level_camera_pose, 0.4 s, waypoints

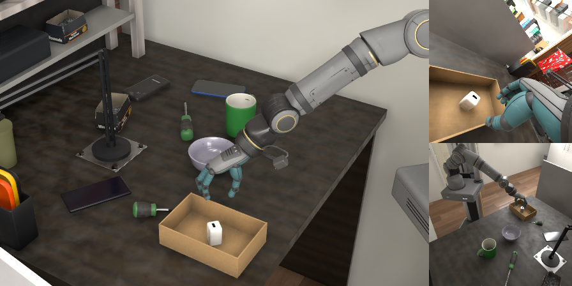R 21 861 1064, -9 100 0, -98 -9 -19, 39, tips 12 13 105, 17 65 105, 3 65 105. Camera 963, 1 57 82, 100 -1 0
R505715516491600500402491481039t500500500i500500500m500500500

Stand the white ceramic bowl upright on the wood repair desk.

R516714558461592505409460508039t500499500
